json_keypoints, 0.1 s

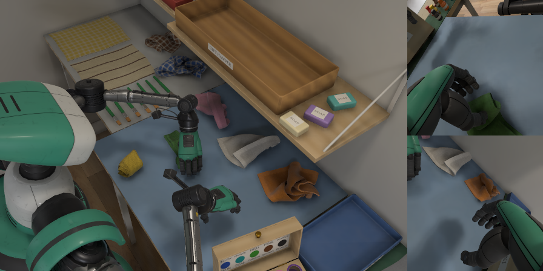R 441 -208 129, 1 0 -100, 99 11 1, 60, tips 15 9 124, 21 84 125, 4 84 125, -13 85 121, -27 87 109. L 500 46 30, 6 9 -99, 52 85 11, 44, tips 15 -17 124, 21 -77 125, 4 -76 125, -13 -77 122, -28 -79 109. Base. Camera 79 -652 1092, 38 54 -75, 82 -57 1
{"right": {"points": [440.4, -207.8, 248.6, 401.4, -212.4, 128.4, 480.8, -203.4, 128.8], "thumb": [15.2, 9.4, 124.3], "index": [21.0, 84.2, 125.2], "middle": [4.0, 84.4, 125.1], "ring": [-12.9, 84.5, 121.2], "little": [-27.2, 87.2, 109.2]}, "left": {"points": [492.8, 35.4, 149.3, 516.5, 73.4, 33.4, 482.9, 19.2, 26.5], "thumb": [14.8, -17.2, 124.3], "index": [21.3, -76.5, 125.3], "middle": [3.9, -76.2, 125.3], "ring": [-12.7, -76.9, 121.6], "little": [-28.0, -79.0, 109.4]}, "base": [0.0, 0.0, 0.000]}

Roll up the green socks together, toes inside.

{"right": {"points": [440.4, -207.8, 248.7, 401.5, -212.4, 128.4, 480.8, -203.4, 128.9], "index": [20.9, 83.9, 125.1], "middle": [4.0, 84.8, 125.1]}, "left": {"points": [486.8, 25.8, 144.4, 516.8, 73.9, 33.2, 480.9, 16.1, 20.0], "thumb": [14.9, -14.1, 124.3], "index": [21.3, -78.8, 125.3], "middle": [3.9, -79.0, 125.3], "ring": [-12.7, -79.8, 121.6], "little": [-27.0, -81.3, 109.3]}, "base": [-0.2, 0.2, 0.000]}
